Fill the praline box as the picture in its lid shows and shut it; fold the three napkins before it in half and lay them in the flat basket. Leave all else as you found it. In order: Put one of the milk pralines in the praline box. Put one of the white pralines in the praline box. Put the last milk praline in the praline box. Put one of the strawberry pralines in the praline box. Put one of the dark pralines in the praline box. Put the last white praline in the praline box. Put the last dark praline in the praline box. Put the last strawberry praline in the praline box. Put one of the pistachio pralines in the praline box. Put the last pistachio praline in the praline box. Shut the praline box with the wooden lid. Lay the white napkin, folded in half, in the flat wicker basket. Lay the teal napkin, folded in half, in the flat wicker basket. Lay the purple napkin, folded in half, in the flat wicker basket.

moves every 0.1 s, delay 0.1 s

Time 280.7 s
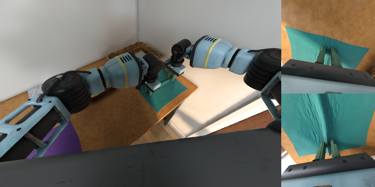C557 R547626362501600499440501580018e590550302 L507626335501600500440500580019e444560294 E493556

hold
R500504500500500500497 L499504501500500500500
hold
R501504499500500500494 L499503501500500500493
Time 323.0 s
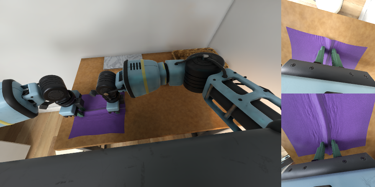C557 R466626310500600500491500600022e541555306 L419625304500600500491500600023e362559255 E493556

hold
L500504500
hold
R500503499499500500495 L499504500500500500496
hold
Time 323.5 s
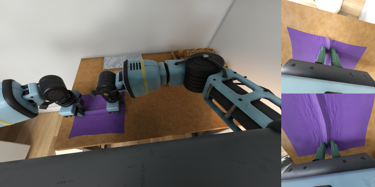C557 R466626310500600500491500600015e541555306 L419625304500600500491500600015e362559255 E493556

R501504499
hold
R500504499499500499493 L499503501500499500492
R500504499499500499493 L499504501499499500492
R500504499500500500495 L500504500500500500495
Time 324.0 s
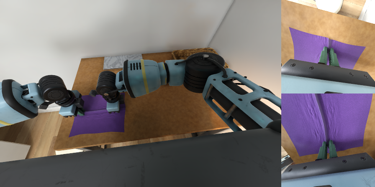C557 R466626310500600500491500600006e541555306 L419625304501600499491501600005e362559255 E493556

hold
hold
hold
L499504500499500500500
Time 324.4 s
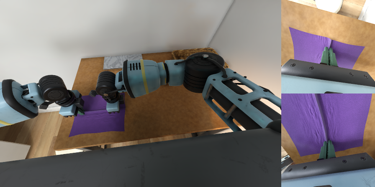C557 R466626310500600501491499600002e541555306 L419625304500600500491500600002e362559255 E493556

hold
hold
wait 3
R501501500499499500500 L500502500
R501499500 L500499500
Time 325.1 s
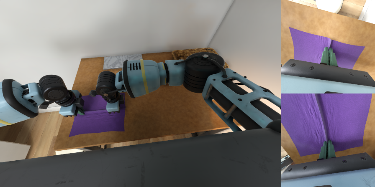C557 R466626309500600500491500600002e541555306 L419625304500600499491501600002e363559255 E493556

R500494500 L500494500
R500488499 L499489500501499501500
R500485499500499500500 L499485500
R500484500 L500484500
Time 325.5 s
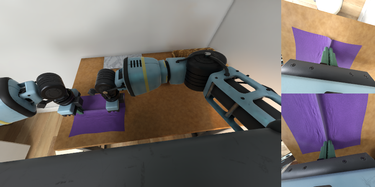C557 R467622309500600500490500600002e542553306 L419621304500600500490500600002e362557255 E493556

R501481500 L500482500
R501479500499499499500 L501480500
R501477500 L501477500500499500500
R500474501 L501474500
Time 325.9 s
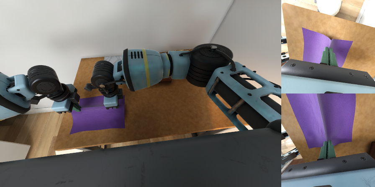C557 R467612309500600499489501599002e543548307 L420612304500600500490500599002e362554255 E493556

R501473501 L501473500
R502473501 L502473501
R504474503 L504473503e501487506
R506474506500499500500 L507473504500499500500
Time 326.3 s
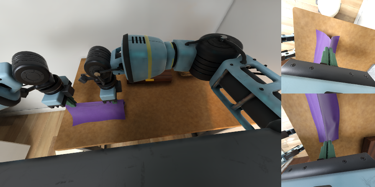C557 R467602310500600499489501599002e543543308 L420601305500600500489500599002e361551256 E493556

R510475511501498500500 L511474507501497500500
R512475514502497500500 L514475509501497500500
R515475516502496500500 L516476511501497500500
R516476517502496499500 L518476512502496500500
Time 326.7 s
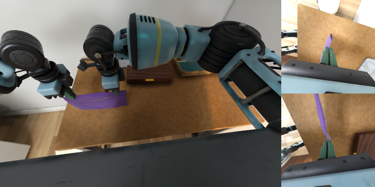C557 R473589316500600501485499599002e549535308 L426588309500600502485498599002e366545263 E493556

R517477518502497499500 L519476512502496500500
R517478518502497500500 L519477512502497500500
R518480520502496500500 L520480514502496500500
R520484522502495500500 L522485515502496501500e519487520
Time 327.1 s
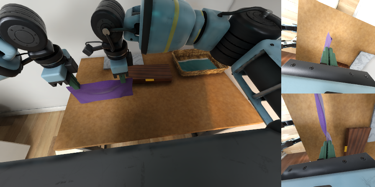C557 R481579324501600504479496598002e556530308 L435578314499600505479495598002e373541272 E493556

R522490525502495500500 L525490516502495501500e521481520
R524494527502495500500 L527494518502494501500e521484519
R525497529503494500500 L528497519503494501500
R525498530503494500500 L529498520503494500500
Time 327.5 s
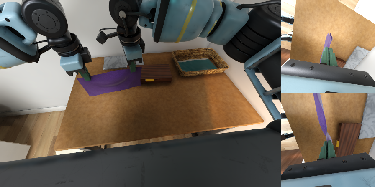C557 R492576335500600508471493595002e564528308 L447575322497600508471492595002e383535281 E493556

R525499530503494500500 L530498520503494500500
R525499529503494500500 L529499520503494501500
R525499529503494500500 L529499519503494501500
R524499529503494500500 L528499519503494501500
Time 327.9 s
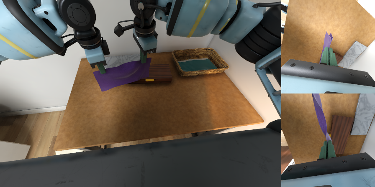C557 R503575348499599512462489592002e571529307 L460575330495599511462488592002e397534289 E493556

R524500529503495501500 L528499519502495501500
R523500528503495501500 L527500519502495500500
R521500528502495500500 L526500519502495500500e531493510
R521500528502495500500 L525500520502495501500
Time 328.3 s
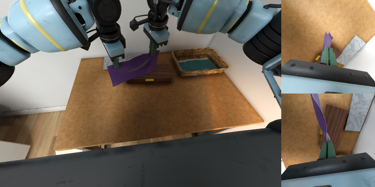C557 R513575359498599515456486589002e575530306 L470575338493599513456485589002e407533293 E493556

R520500527503495501500 L525500520502495501500
R521500528503495501500 L526501520502495501500
R521499528502495500500 L525500519502495501500
R520499527502495500500 L524500519502495501500
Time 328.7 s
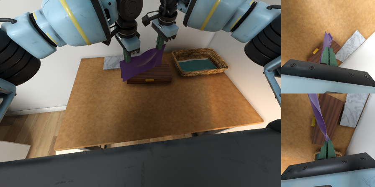C557 R524575372496598518449483584002e577531306 L483575348490598515449482584002e427531296 E493556

R519500526502495500500 L524500519502495501500
R518500524502496500500 L523500517502496501500
R513500518502497500500 L517500512502497500500
R508500511 L509500507501498500500
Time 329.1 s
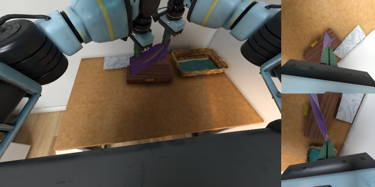C557 R531575382495598520443481580002e574531307 L493575355488598517444480580002e442531296 E493556

R503500505501499500500 L503500503
L501500501
hold
hold
